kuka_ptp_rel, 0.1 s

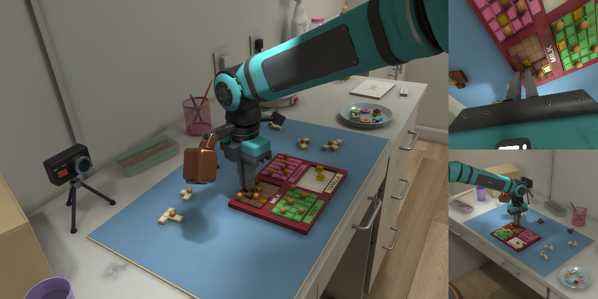R joints 9 7 109 0 64 -89, 689 -99 46, 0 0 -100, -98 17 0, 10. Camera 261 430 527, 59 -64 -50, -77 -64 -9

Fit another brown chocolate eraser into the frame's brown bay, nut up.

PTP_REL {A1 0.01, A2 0.05, A3 0.11, A4 0.00, A5 -0.16, A6 -0.01}
GRIP(0.1)
